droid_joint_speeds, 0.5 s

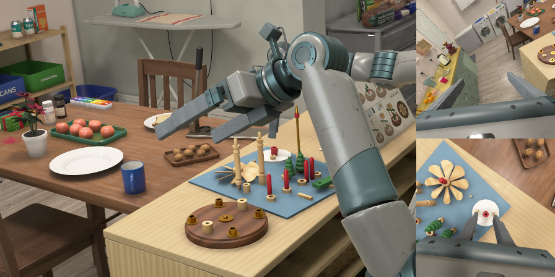R joints 67 38 -49 53 -119 91 -10, 777 -464 100, 13 4 -99, 28 -96 0, 44. L joints -9 74 65 129 -98 91 0, 460 553 491, 86 1 -52, -21 -91 -36, 128. Torso joints 746. Base. Camera -105 1473 876, 47 -81 -35, -88 -47 -9

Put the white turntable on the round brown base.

[-0.06, -0.01, -0.01, -0.05, -0.01, -0.09, -0.03, 0.66, 0.00, 0.00, 0.00, 0.00, 0.00, 0.00, 0.00, 0.00, 0.000, 0.000, 0.000, 0.000]
